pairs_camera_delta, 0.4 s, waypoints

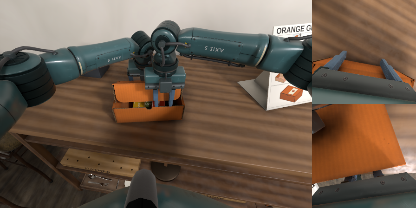R 24 -6 501, 0 71 70, 100 -3 3, 36. L -45 -96 650, -2 40 92, 100 -4 4, 100. Base. Head -4 45. Camera 444, 0 -71 -71

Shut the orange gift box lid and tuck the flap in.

R: position x=-1 y=-7 z=+4 rotation rx=+1.6 ry=+0.0 rz=+0.1 | L: position x=-1 y=+9 z=+18 rotation rx=+0.2 ry=+0.1 rz=+0.2 | base forward=+0 left=+0 turn_left=+0.0 | head pan=-0.3 tilt=+0.0
